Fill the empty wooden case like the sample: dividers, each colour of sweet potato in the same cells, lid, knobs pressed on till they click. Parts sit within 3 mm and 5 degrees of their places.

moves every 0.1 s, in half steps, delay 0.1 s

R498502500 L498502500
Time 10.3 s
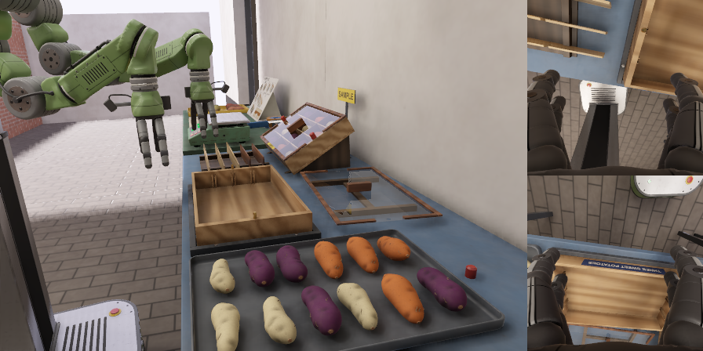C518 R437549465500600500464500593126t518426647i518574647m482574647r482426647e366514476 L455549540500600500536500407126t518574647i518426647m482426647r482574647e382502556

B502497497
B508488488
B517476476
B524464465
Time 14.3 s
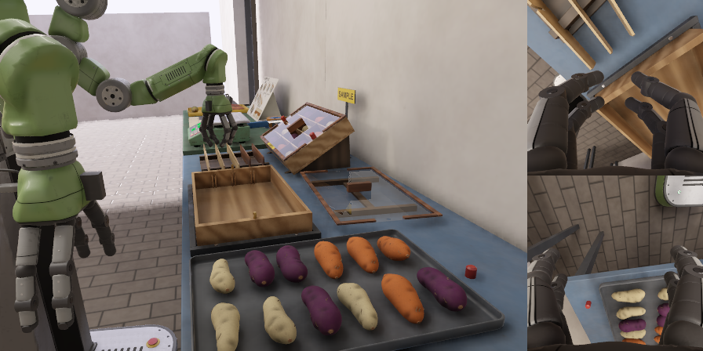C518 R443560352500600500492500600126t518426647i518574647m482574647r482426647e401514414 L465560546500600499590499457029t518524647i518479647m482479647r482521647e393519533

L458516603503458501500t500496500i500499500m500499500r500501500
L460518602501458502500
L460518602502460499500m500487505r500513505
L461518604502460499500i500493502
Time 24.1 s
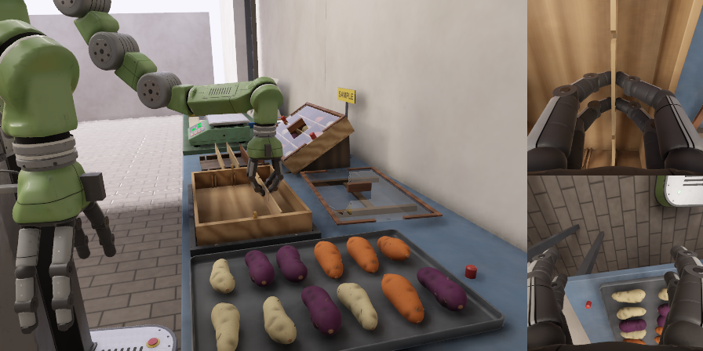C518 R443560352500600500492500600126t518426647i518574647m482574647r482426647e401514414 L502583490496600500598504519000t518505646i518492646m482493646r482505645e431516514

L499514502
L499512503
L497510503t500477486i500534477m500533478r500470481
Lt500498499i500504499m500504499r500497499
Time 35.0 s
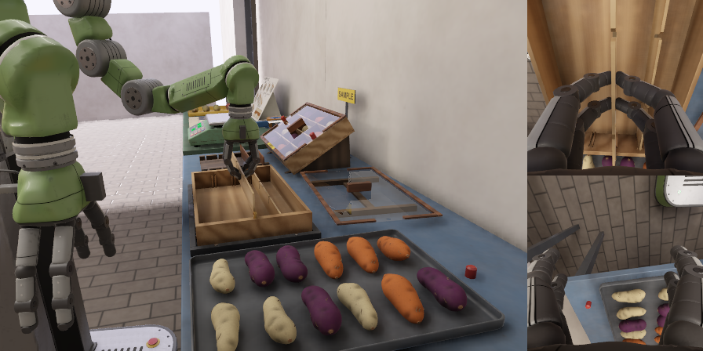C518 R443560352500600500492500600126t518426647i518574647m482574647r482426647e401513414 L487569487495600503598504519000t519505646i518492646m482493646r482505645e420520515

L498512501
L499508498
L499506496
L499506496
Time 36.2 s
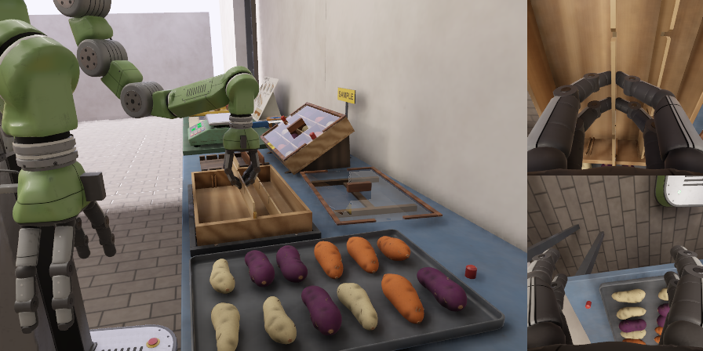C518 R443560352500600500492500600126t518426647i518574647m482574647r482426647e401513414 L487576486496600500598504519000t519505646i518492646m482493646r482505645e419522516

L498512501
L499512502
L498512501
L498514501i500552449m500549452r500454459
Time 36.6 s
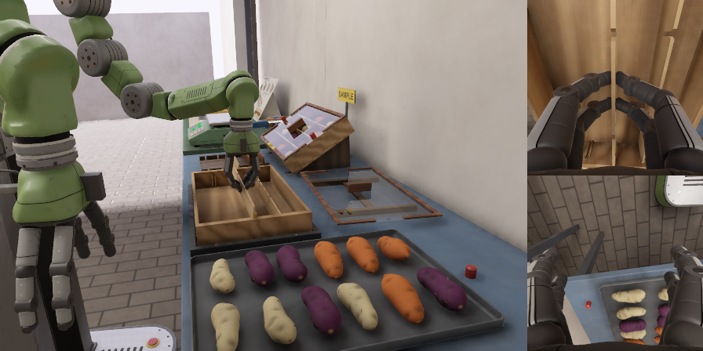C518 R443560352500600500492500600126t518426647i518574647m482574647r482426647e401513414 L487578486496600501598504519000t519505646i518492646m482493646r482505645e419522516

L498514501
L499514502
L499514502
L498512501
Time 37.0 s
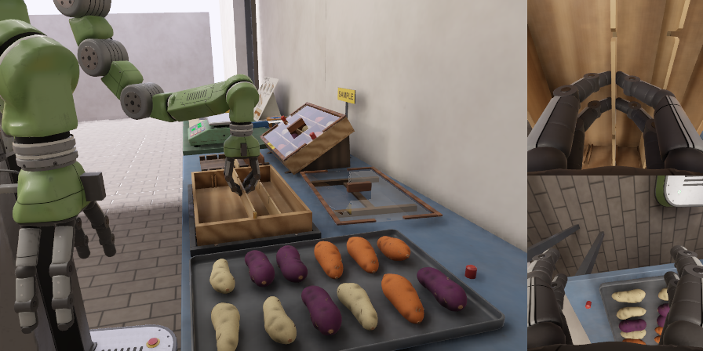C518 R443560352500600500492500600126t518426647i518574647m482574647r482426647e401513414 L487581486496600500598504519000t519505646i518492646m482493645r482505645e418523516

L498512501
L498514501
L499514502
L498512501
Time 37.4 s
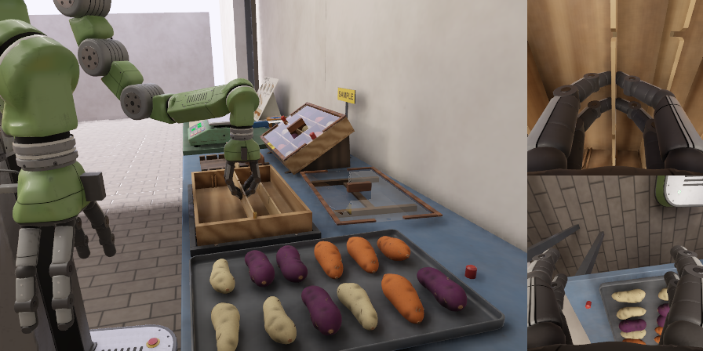C518 R443560352500600500492500600126t518426647i518574647m482574647r482426647e401513414 L487583486496600500598504519000t519505646i518492646m482493645r482505645e418523516

L500512500
L498510501t500479487i500533479m500531480r500472483
Lt500499500i500501500m500501500r500499500
Lt500501500i500499500m500499500r500501500
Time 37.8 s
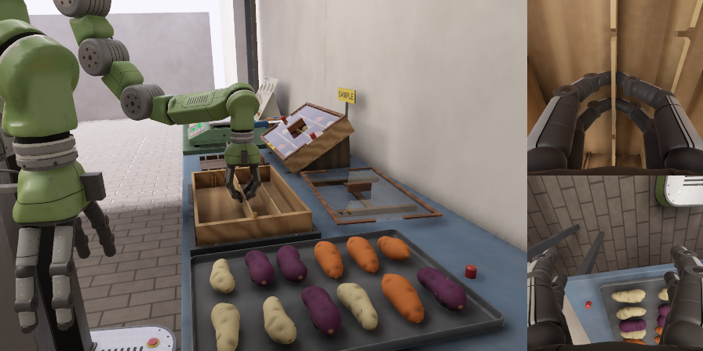C518 R443560352500600500492500600126t518426647i518574647m482574647r482426647e401513414 L487585486496600500598504519000t519505646i518492647m482493646r482506645e418523516

Lt500501500i500499500m500499500r500501500
Lt500501499i500499499m500499499r500501499
Lt500502499i500499499m500499499r500501499
Lt500509500i500493500m500492500r500508500
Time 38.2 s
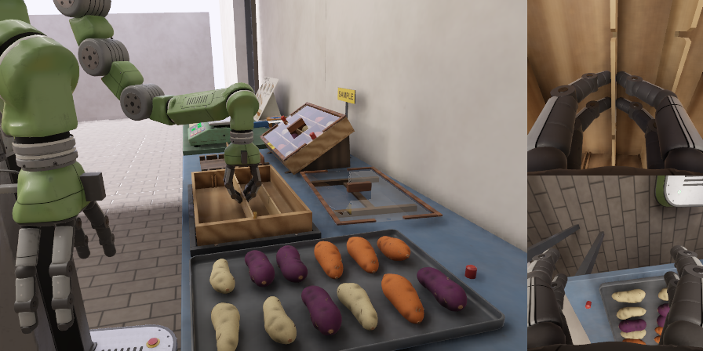C518 R443560352500600500492500600126t518426647i518574647m482574647r482426647e401513414 L487585486496600500598504519002t519508646i518489647m482490646r482508646e418524516

Lt500510500i500493500m500491500r500511501
Lt500507501i500495500m500494501r500507501
Lm500499501r500503501
hold
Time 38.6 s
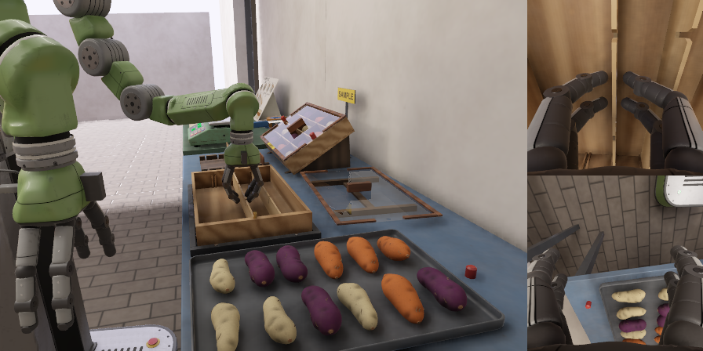C518 R443560352500600500492500600126t518426647i518574647m482574647r482426647e401513414 L486586486496600500598504519018t519517646i518483647m482483646r482517646e418524516

Lm500501500
hold
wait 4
L500486500t500503500i500497500m500497500r500503500
L499470502
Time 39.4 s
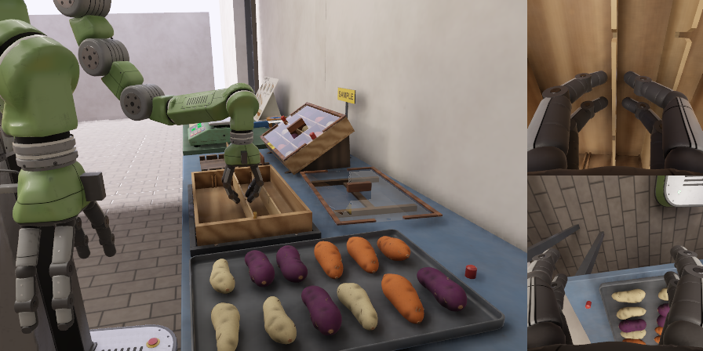C518 R443560352500600500492500600126t518426647i518574647m482574647r482426647e401513414 L487585486496600500598504519018t519517647i518483646m482483647r482517646e418524516

L498450507m500497500
L495440518
L492436542
L488446571500500500500
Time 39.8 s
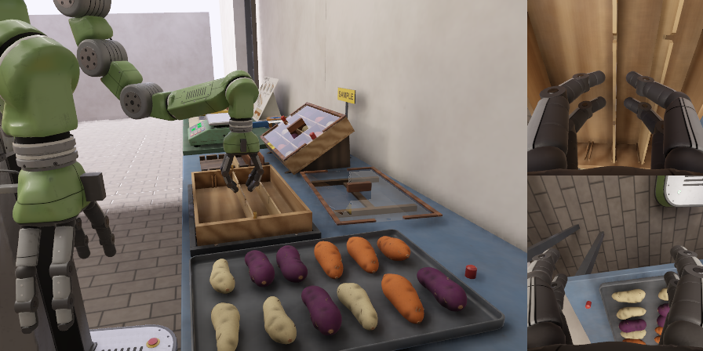C518 R443560352500600500492500600126t518426647i518574647m482574647r482426647e401513414 L487576488496600500598504519024t519520647i518480647m482480647r482520647e418522516

L485464595
L483480608500500500500
L482494612
L482500612502500499500
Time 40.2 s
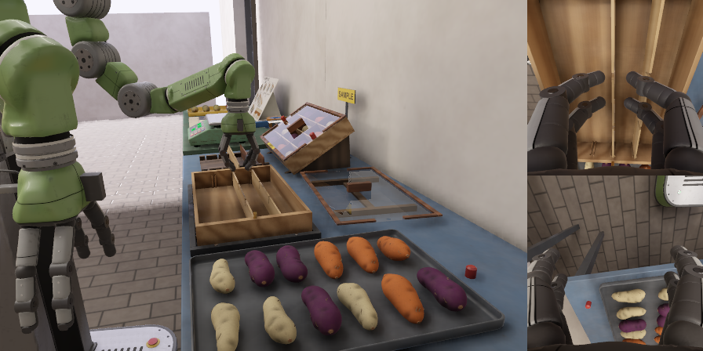C518 R443560352500600500492500600126t518426647i518574647m482574647r482426647e401513414 L484567508497600500598503519024t519520647i518480647m482480647r482520647e412523525

L482504612
L482504612
L482504612500498500500
L482502612
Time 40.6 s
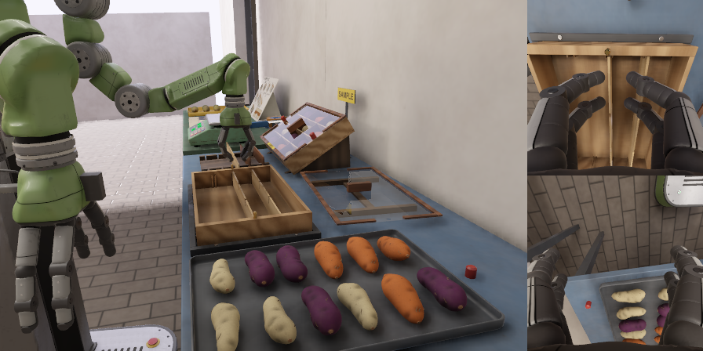C518 R443560352500600500492500600126t518426647i518574647m482574647r482426647e401513414 L481567528497600500598503519024t519520647i518480647m482480647r482520647e408524531

L482502612502500499500
L482502612
L484504612502500499500
L484502612
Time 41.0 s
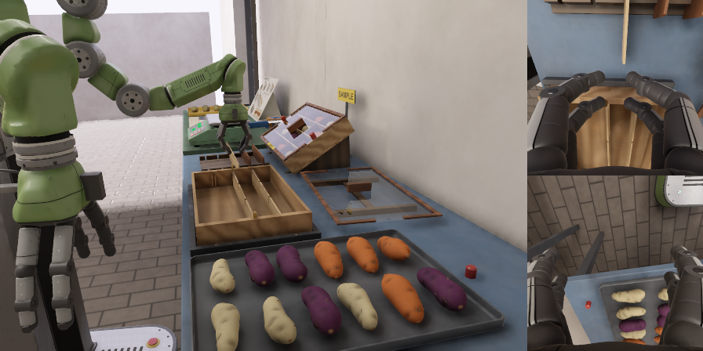C518 R443560352500600500492500600126t518426647i518574647m482574647r482426647e401513414 L477567551498600499598502520024t519520647i518480647m482480647r482520647e405523536

L484502610501500498500
L482502610
L482504610
L484504610502498499500
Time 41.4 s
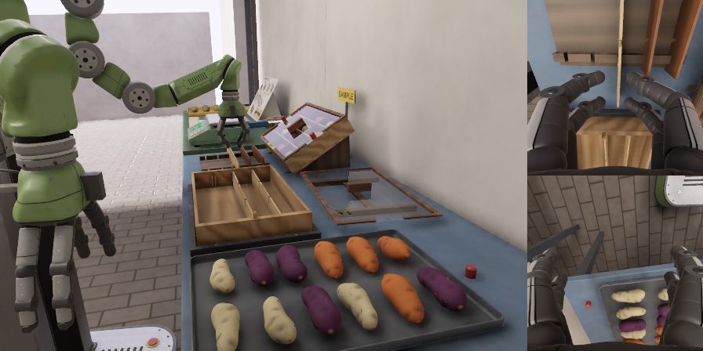C518 R443560352500600500492500600126t518426647i518574647m482574647r482426647e401513414 L474567573499600499598501520024t519520647i518480647m482480647r482520647e406522543

L484512603
L486518592
L490524564
L493526538501500498500
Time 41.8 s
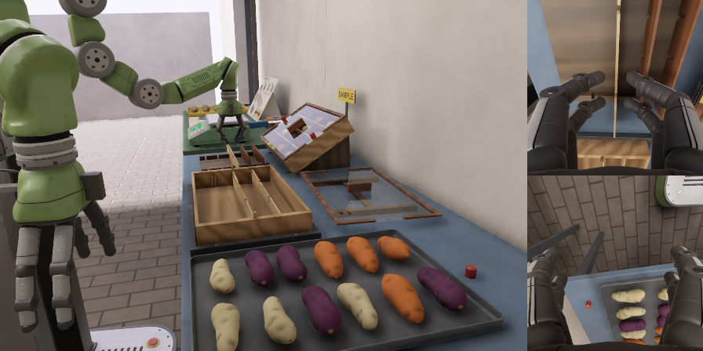C518 R443560352500600500492500600126t518426647i518574647m482574647r482426647e401513414 L471569595499600499598501521024t519520647i518480647m482480647r482520647e409520552

L496518514
hold
hold
hold
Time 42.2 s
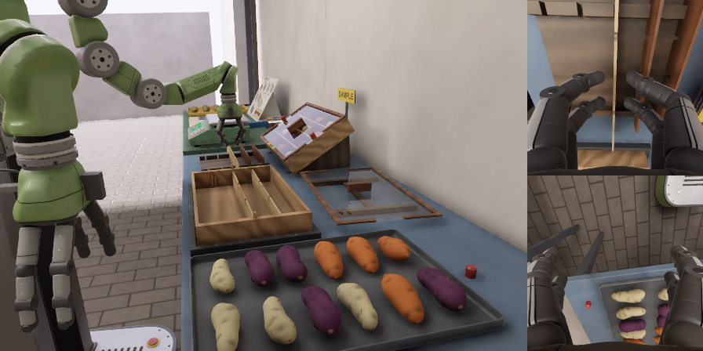C518 R443560352500600500492500600126t518426647i518574647m482574647r482426647e401513414 L470573600500600499598500521024t519520647i518480647m482480647r482520647e410521554

hold
hold
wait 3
L499518498
L499534496
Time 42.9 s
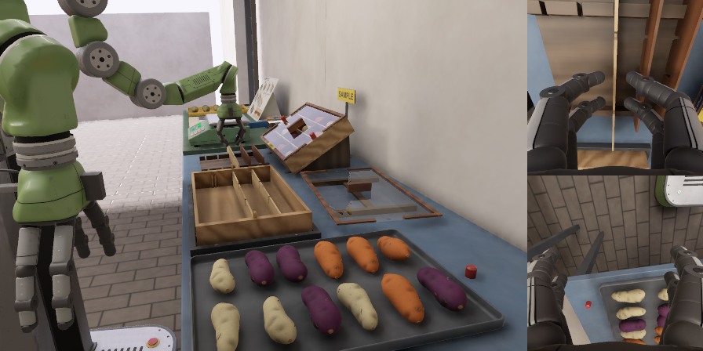C518 R443560352500600500492500600126t518426647i518574647m482574647r482426647e401513414 L470573599500600500598500521024t519520647i518480647m482480647r482520647e410521554

L499548496
L499552496t500497500i500503500m500503500r500497500
L498546499t500494500i500505500m500505500r500495500
L498532499
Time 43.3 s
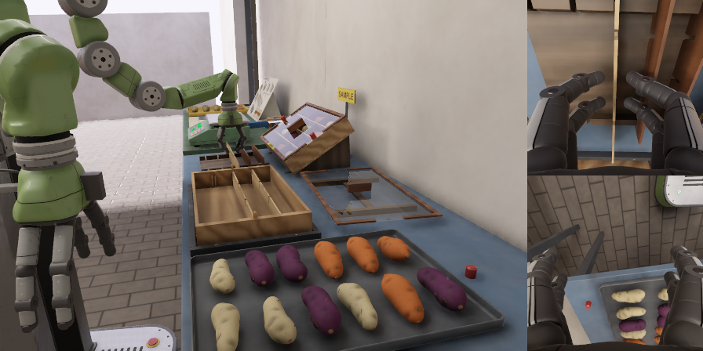C518 R443560352500600500492500600126t518426647i518574647m482574647r482426647e401513414 L470581599500600499598500521023t519520647i518480646m482480647r482520647e409523553

L498516501t500494500i500505500m500505500r500495500
Lt500494500i500505500m500505500r500495500
Lt500494500i500505500m500505500r500495500
Lt500494500i500505500m500505500r500495500
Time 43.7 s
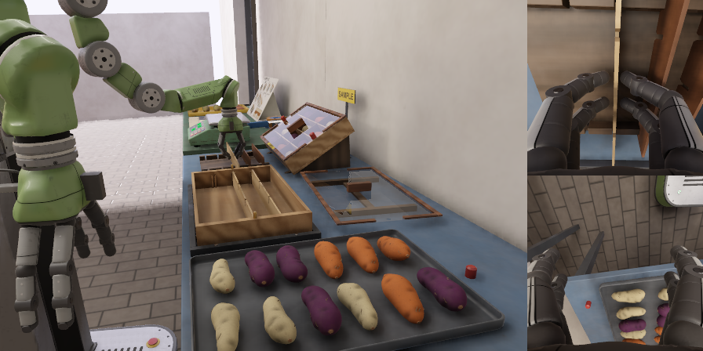C518 R443560352500600500492500600126t518426647i518574647m482574647r482426647e401513414 L470585599500600500598500521010t519512647i518486647m482486647r482514647e409524553

Lt500494500i500505500m500505500r500495500
Li500505500m500505500r500495500
Lt500500499i500500499m500501500r500495500
Lt500490495i500513494m500513494r500489495
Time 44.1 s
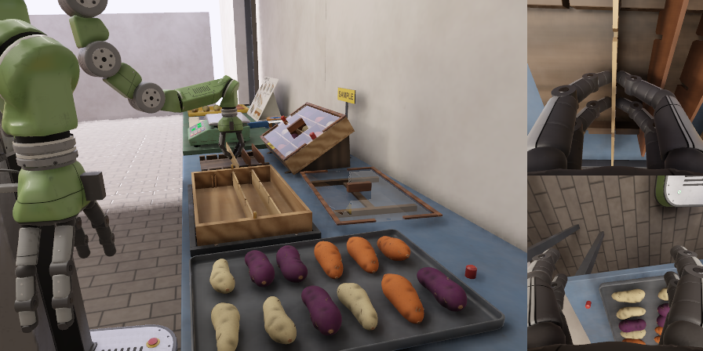C518 R443560352500600500492500600126t518426647i518574647m482574647r482426647e401513414 L470585599500600500598500521001t519507648i518490647m482490647r482508647e409524553

Lt500474484i500534478m500534477r500468478
Lt500463472i500548458m500548457r500454458
L498498501t500461468i500550452m500550452r500452453
L498486501i500550453r500453455
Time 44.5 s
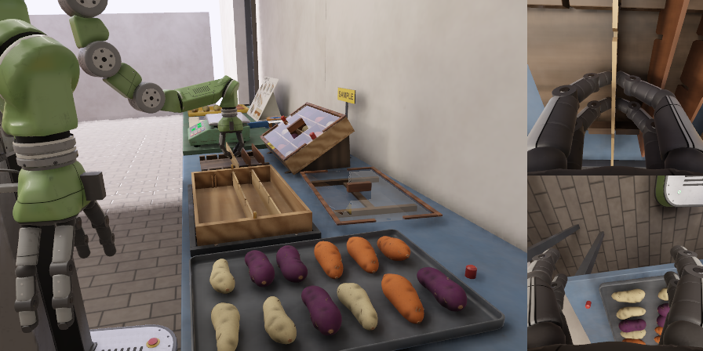C518 R443560352500600500492500600126t518426647i518574647m482574647r482426647e401513414 L470585599500600500598500521000t519505646i518492646m482492646r482505645e409524553

L498468501t500462469r500454456
L498444501
L499430496501500502500t500463470
L501426483
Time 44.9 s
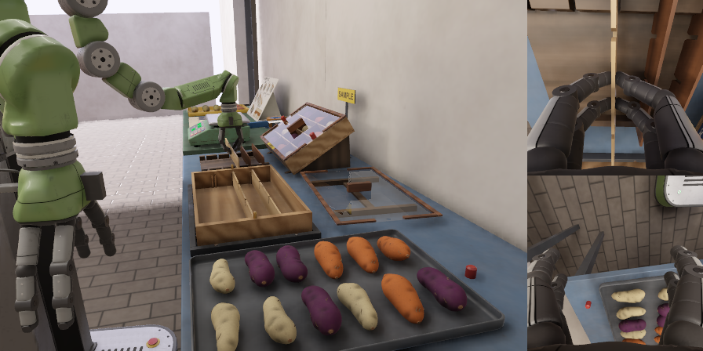C518 R443560352500600500492500600126t518426647i518574647m482574647r482426647e401513414 L470577599500600500598500521000t519504646i518492646m482492646r482505645e409522553

L501436462
L500454433
L501470408
L499486394499500502500
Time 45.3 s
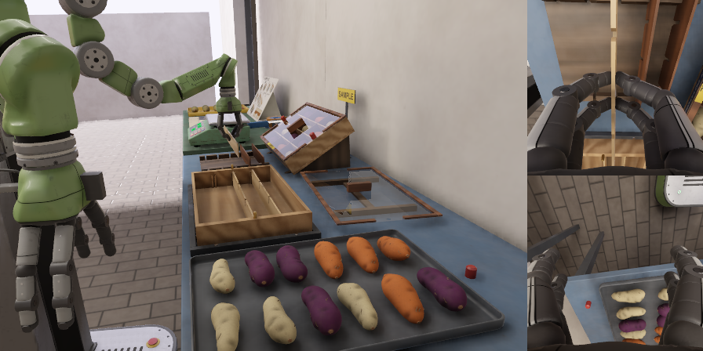C518 R443560352500600500492500600126t518426647i518574647m482574647r482426647e401513414 L470565589500600500598500520000t519504646i518492646m482492646r482505645e407520547

L499494389
L499500389499500502500
L501502389
L501504387
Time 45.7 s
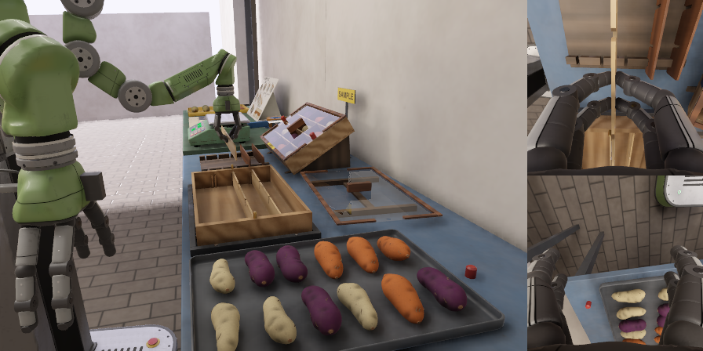C518 R443560352500600500492500600126t518426647i518574647m482574647r482426647e401513414 L471563569499600501598501521000t519504646i518492646m482492646r482505645e403521541

L499504389499500502500
L499502389
L501502389
L501502389496500501500
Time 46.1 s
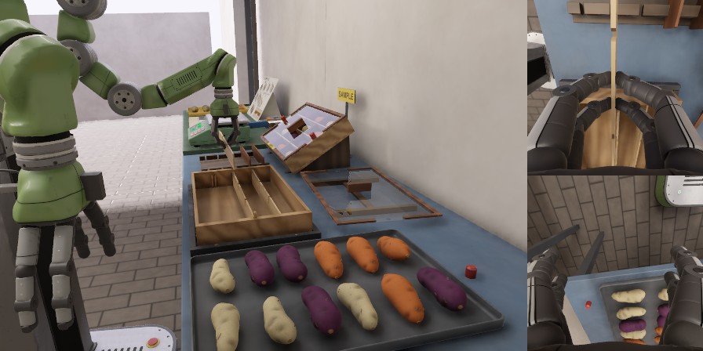C518 R443560352500600500492500600126t518426647i518574647m482574647r482426647e401513414 L471563546498600501598502521000t519504646i518492646m482492646r482505645e399523534

L499502389
L499502389
L501502389499500502500
L501502389
